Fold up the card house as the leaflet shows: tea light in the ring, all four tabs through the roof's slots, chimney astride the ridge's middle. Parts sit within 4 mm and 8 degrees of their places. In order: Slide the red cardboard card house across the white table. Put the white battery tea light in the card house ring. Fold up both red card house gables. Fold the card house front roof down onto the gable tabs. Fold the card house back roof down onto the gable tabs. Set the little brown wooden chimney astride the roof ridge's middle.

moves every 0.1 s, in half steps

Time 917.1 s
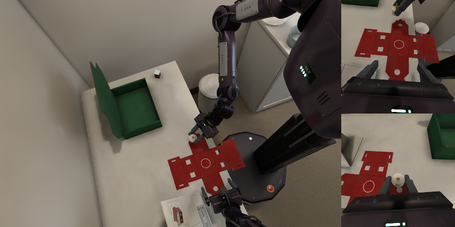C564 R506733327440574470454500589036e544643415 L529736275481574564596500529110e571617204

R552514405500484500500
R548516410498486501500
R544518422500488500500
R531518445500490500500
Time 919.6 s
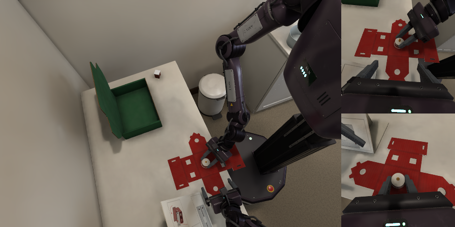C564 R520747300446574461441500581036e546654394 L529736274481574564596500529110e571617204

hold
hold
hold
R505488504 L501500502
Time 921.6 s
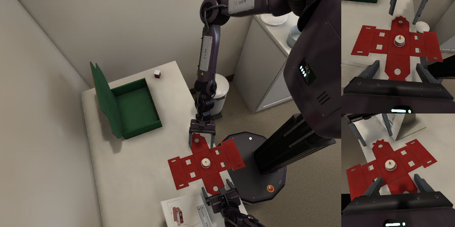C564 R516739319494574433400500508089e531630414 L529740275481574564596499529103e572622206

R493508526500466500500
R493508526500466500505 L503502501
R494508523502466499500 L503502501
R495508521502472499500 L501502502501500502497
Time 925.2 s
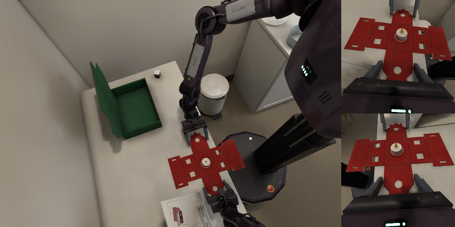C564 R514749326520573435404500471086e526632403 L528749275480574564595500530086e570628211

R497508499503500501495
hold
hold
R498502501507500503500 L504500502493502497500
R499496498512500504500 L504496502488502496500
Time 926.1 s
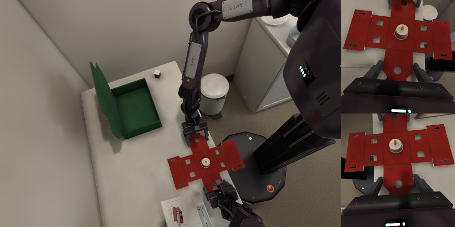C564 R513746326515587453404500471086e521625401 L528746275485587546595500531086e566623210

R503484493536500510500 L502484511466502489500e470496520
R503484491536500510500 L501484512466502489500
R504484488534500511500 L497486514466502489500
R502486489528500510500 L497486514472502490500
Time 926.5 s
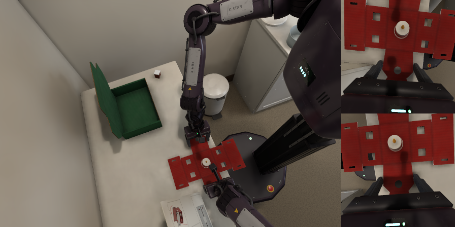C564 R514743325507597479404501471086e516621391 L528743277493598521595500530086e558621215

R503492493511500505500 L501494509489502495500
R502500499490500499500 L502502503511502502500
R502508503474500493500 L506508498526500507500
R500510507464500490500 L505510497533500509500
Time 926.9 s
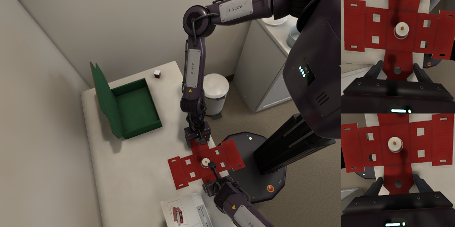C564 R514744324508597476405500470086e516621392 L528744277493597525595500530086e559621214

R500512507463500491500 L504512495533500509500
R500512507466502492514 L502510496527500508514
R501508504479502495500 L501504497516500506500
L500500500
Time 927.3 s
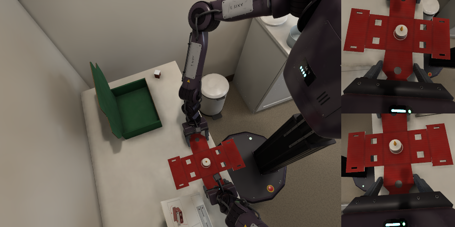C564 R514746325515587453405500470088e521625401 L529746276487589544596500529090e567623210

hold
R501500502498500501500 L502496496499496498460
R501502504485500496500 L498470479502484492460
R500506507470500491500 L493448464504468485460
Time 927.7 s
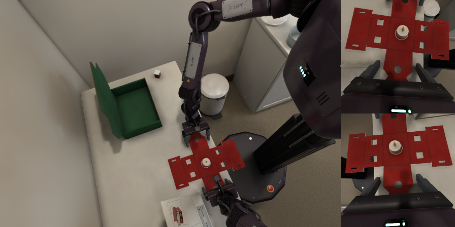C564 R513746326516585449404500470100e522626402 L528743274487589544594497534100e568621208

R500506507463500489500 L495460475508444473500
R500506507464500490484 L500486493510424462500
R502504506478500496500 L503500501513416458500
L500500500513412458460
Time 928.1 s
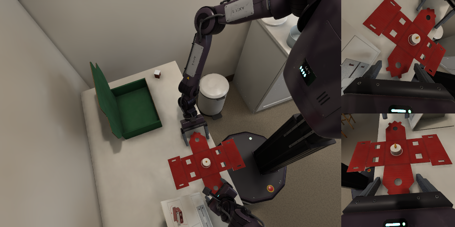C564 R513748327521570432405500470100e526632404 L527738271487589544568476570090e574621204

L502500499513412458460
L502502496511416459467
L497508473508436468500e506506501
R501500502500500500497 L489518455505456479500
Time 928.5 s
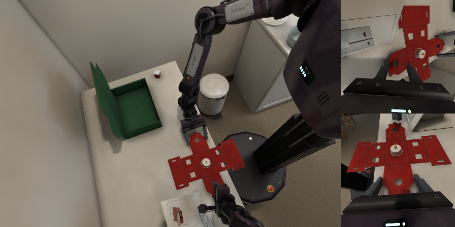C564 R513748327521569431405499470087e527632404 L527739268487589543498456590042e578623204

L492534467505464482500
L499544496504468485500
L498526516502482492500
L496502522
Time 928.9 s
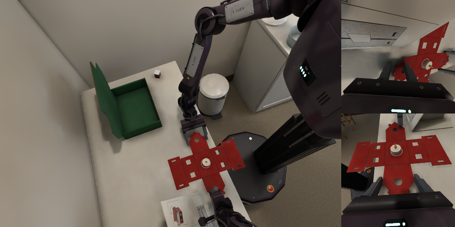C564 R513748327521569431405499470086e527632404 L526746265487589543474455585036e577628207

L494486523497500499500
L496476519492500498500
L496466522486500497500
L496462522479500495500
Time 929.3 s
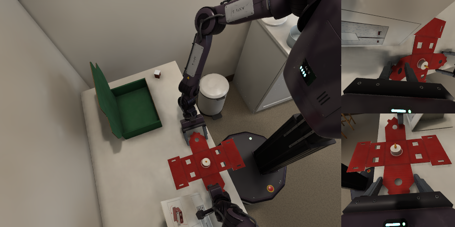C564 R513748327521569431405499470086e527632404 L524742269488592538473460588036e575627207

L495462528477500494500
L492464532476500492500
L492468534476502492500
L491472537477502494500
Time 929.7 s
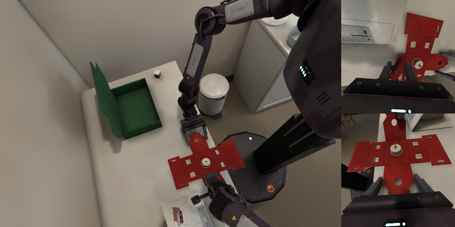C564 R513748327521569431404500470086e527632404 L522734276494598521471478593036e566625212

L491476537479500495500
L492484534481500493500
L495496528482500495500
L497506521485500496500
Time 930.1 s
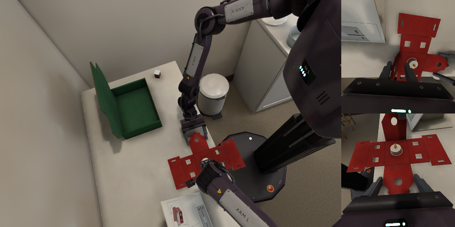C564 R513748327521569431405500470086e527632404 L520731283498600507470493595036e556627222

L499516513489500498500
L499520506492500498464
L503516501
hold
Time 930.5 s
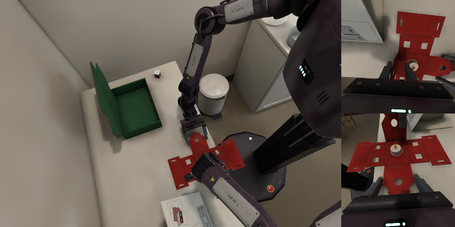C564 R513748327521569431405499470086e527632404 L519735285500600500470500595036e553630228

L502502499
hold
L503500501
hold
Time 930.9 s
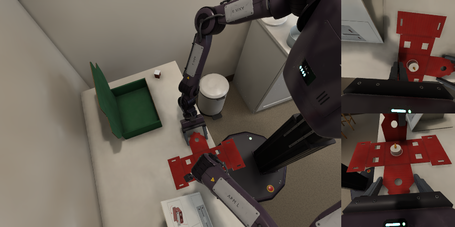C564 R513748327521569431405499470086e527632404 L519735285500600500470500595002e553630228

hold
hold
L503498501500500500500
hold
R501498497
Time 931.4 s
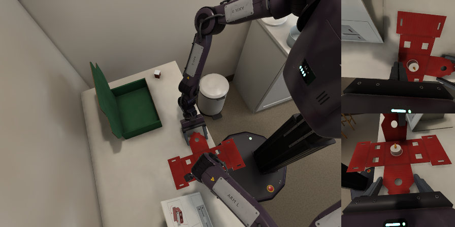C564 R513748327521569431405499470086e527632404 L519735285500600500470500596001e553630228

hold
hold
R502492496514502503500
R502486496526502507500 L503500501
R502484496533500509500
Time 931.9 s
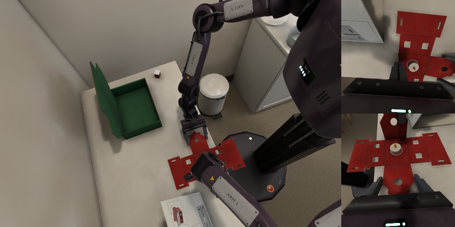C564 R513747327519576438405500470087e524628404 L519735285500600499470501596001e552630229

R504484495534500508500
R506484491536502510500
R505484489534502511500 L502500499
R504482485530500509500
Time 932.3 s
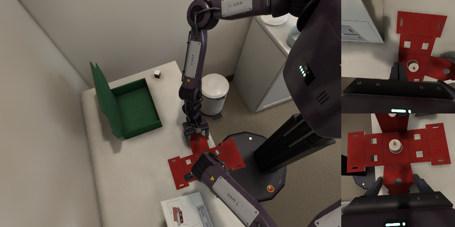C564 R513744326512591460404499471087e519622400 L520735285500600499471501596001e552630229

R507480481523500506500
R509478474
R512478468497500499500
R511480463484500494500
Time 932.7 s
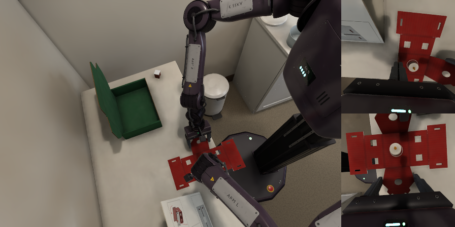C564 R515739321509595470405499470087e516620395 L519735284500600499471501596001e552630228

R514484459474502491500
R514490459470502491500
R514496459471500493500
R513502462474500493500
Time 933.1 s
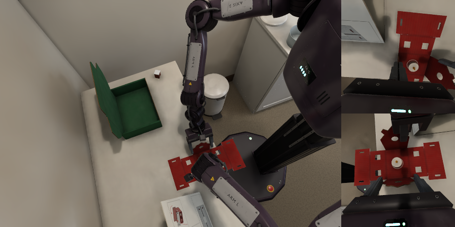C564 R517737313515587452404500470087e518622398 L520735284500600499471501596001e552630228

R511506466477500494500
R510508476482500495500
R505506489489502498500
R497500517
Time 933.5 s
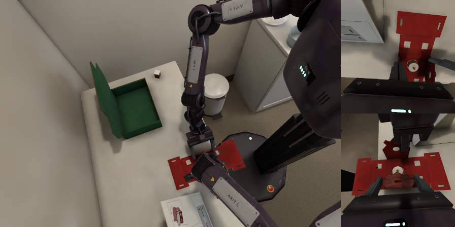C564 R519737308519579441405500470087e520626398 L519735284500600500471500596001e553630228

R489496544
R484502559
R485510561
R490516550502498499506
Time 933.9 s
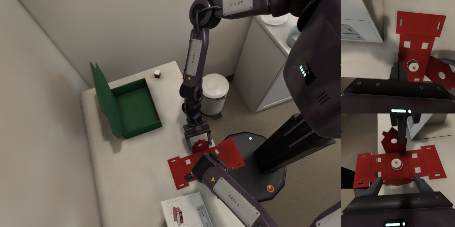C564 R515738318517578440404500472087e522624405 L520735285500600501470499595001e553630228

R495516532501496502513
R501508516
R502502506
hold
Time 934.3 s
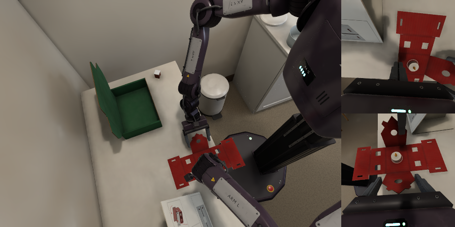C564 R514740323518578441404500471099e523624406 L519735285500600501470499595001e553630228

hold
hold
R504494495
R509474482
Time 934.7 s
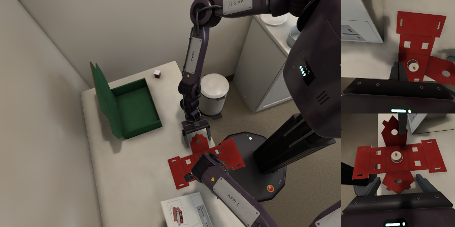C564 R514740322518579441405500470100e522624406 L519735285500600500470500596001e553630228

R517454472500504500495
R542454486494516499500
R563464511490528499489
R576474526488534501500 L502498499499500498500
